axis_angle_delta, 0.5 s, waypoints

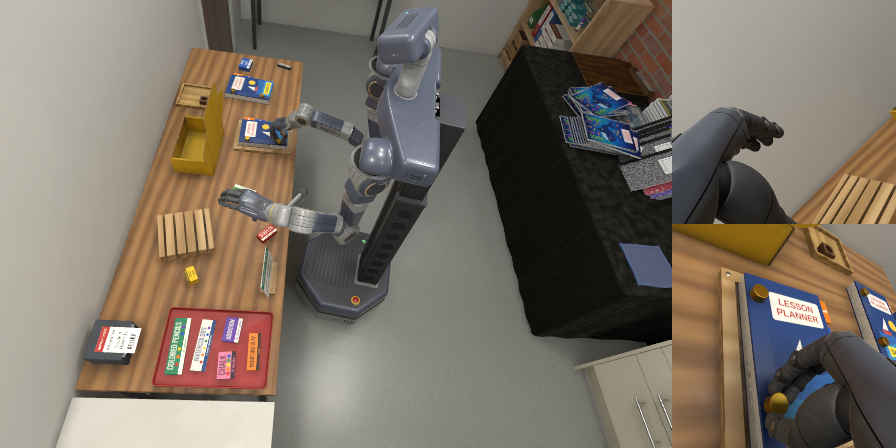R 454 -258 55, -1 1 -100, 92 -39 -1, 14, tips 14 32 124, 24 60 125, 6 60 125, -10 43 56, -22 42 51. L 439 299 329, 56 -14 -82, -79 20 -57, 96, tips 15 12 123, 21 -106 124, 4 -106 125, -13 -107 122, -28 -104 102. Base. Camera 182 912 1322, -4 -53 -85, -98 -16 14

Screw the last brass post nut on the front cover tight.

right position: 0.0 0.2 -0.1; rotation: -0.02 0.01 -1.00 56.9; gripper: 0.0; thumb: 0.4 1.2 -0.3; index: -0.1 -0.9 -0.2; middle: 0.0 -0.5 -0.2; ring: 0.0 0.0 0.0; little: 0.0 0.0 0.0
left position: 0.0 0.0 0.0; rotation: 0.99 -0.11 -0.02 0.1
base: 0.0 0.0 0.0
